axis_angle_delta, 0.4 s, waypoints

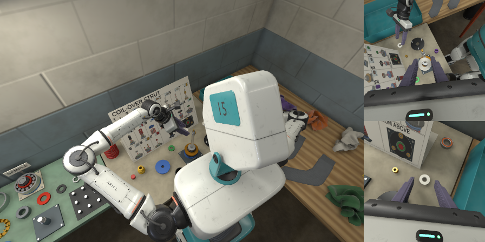R 508 -321 838, 52 24 -82, 43 -91 0, 62. L 381 -42 1092, -11 -56 -82, -98 18 1, 39. Base. Camera -60 246 1856, 52 -31 -80, -50 -87 2

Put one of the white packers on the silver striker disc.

right position: 0.0 0.0 0.0
left position: 0.1 -1.6 0.5; rotation: -0.54 -0.06 0.84 0.8; gripper: 2.9
